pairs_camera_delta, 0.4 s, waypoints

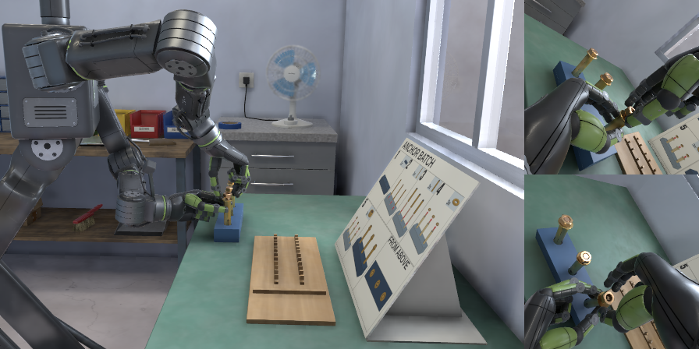R -82 43 1238, -3 98 21, 84 -9 54, 30, tips 15 24 124, 23 69 126, 7 70 125, -10 40 66, -21 39 59. L -90 79 1250, 97 20 -17, -21 22 -95, 12, tips 15 -31 124, 23 -58 125, 7 -59 125, -10 -43 56, -22 -42 51. Base. Camera 441, 2 -97 -23

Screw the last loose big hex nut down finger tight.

R: position x=+1 y=+0 z=-1 rotation rx=+0.5 ry=+0.0 rz=+0.1 grip=-17 thumb thumb_x=+0 thumb_y=+9 thumb_z=+1 index index_x=+0 index_y=-11 index_z=+0 middle middle_x=+0 middle_y=-9 middle_z=+0 ring ring_x=+0 ring_y=+0 ring_z=+0 little little_x=+0 little_y=+0 little_z=+0 | L: position x=+0 y=+1 z=+0 rotation rx=+0.1 ry=+0.0 rz=+0.1 grip=-12 thumb thumb_x=+0 thumb_y=-17 thumb_z=-5 index index_x=-2 index_y=+11 index_z=-4 middle middle_x=-1 middle_y=+8 middle_z=-4 ring ring_x=+0 ring_y=+0 ring_z=+0 little little_x=+1 little_y=+0 little_z=+1 | base forward=+0 left=+0 turn_left=+0.0
